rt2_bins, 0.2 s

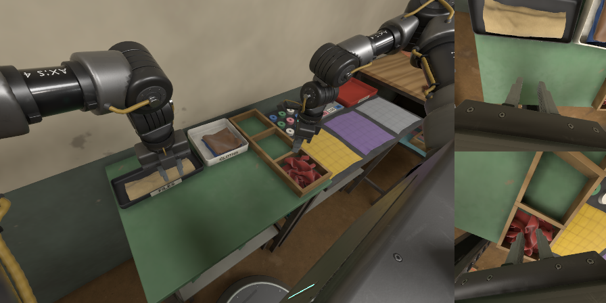R 395 -326 120, 1 -1 -100, 60 -80 1, 23. L 493 80 172, 0 -7 -100, -18 -98 7, 30. Base. Camera 161 175 615, 52 -43 -74, -60 -80 5

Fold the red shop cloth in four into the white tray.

0 128 133 124 128 128 159 201 128 128 128 128 128 128 186 128 128 128
